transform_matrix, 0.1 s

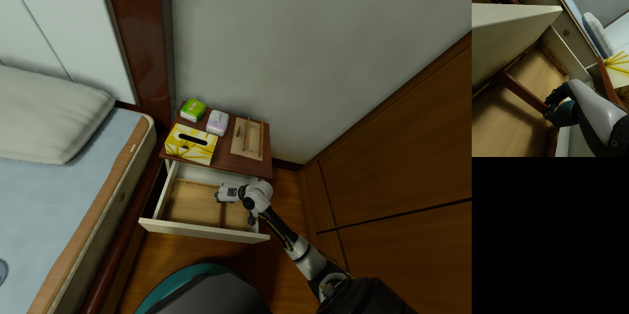R 440 -284 65, 15 -7 -99, 57 82 3, 1, tips 16 38 124, 24 54 125, 6 54 125, -10 43 56, -22 42 51. Base. Head -33 31. Camera 298 -53 766, 37 -47 -80, -48 -84 26
matrix: -0.809 0.569 0.146 0.440 0.565 0.822 -0.070 -0.284 -0.160 0.026 -0.987 0.065; gripper: 0.001; thumb: 0.016 0.038 0.124; index: 0.024 0.054 0.125; middle: 0.006 0.054 0.125; ring: -0.010 0.043 0.056; little: -0.022 0.042 0.051
base: 0.000 0.000 0.000
head: -0.583 0.546

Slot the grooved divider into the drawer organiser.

matrix: -0.805 0.568 0.171 0.439 0.563 0.822 -0.084 -0.283 -0.188 0.028 -0.982 0.059; gripper: 0.000; thumb: 0.017 0.046 0.122; index: 0.023 0.050 0.124; middle: 0.006 0.051 0.124; ring: -0.010 0.044 0.055; little: -0.021 0.042 0.051
